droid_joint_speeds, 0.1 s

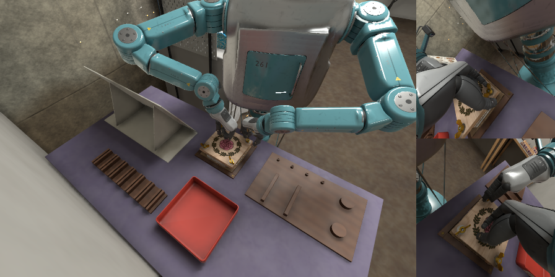R joints 92 52 -113 134 59 -50 20, 320 -144 56, -8 -21 -97, 34 91 -23, 5, tips 15 32 124, 15 61 125, 6 44 75. L joints 78 18 -94 101 99 -59 -53, 323 -37 59, 0 0 -100, 61 79 0, 22, tips 15 -22 125, 15 -73 126, 6 -44 74. Torso joints 302. Base. Camera 830 -54 656, -61 -18 -77, -25 97 -3

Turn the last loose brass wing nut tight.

[0.00, -0.01, 0.00, 0.00, 0.00, -0.01, 0.01, 0.76, 0.000, 0.000, 0.000, 0.000, 0.000, 0.000, 0.000, 0.000, 0.000, -0.01, 0.18, 0.01, 0.16, -0.01, -0.01, -0.02, 0.78, 0.000, 0.000, 0.000, 0.000, 0.000, 0.000, 0.000, 0.000, 0.000, 0.000, 0.000, 0.000, 0.00]
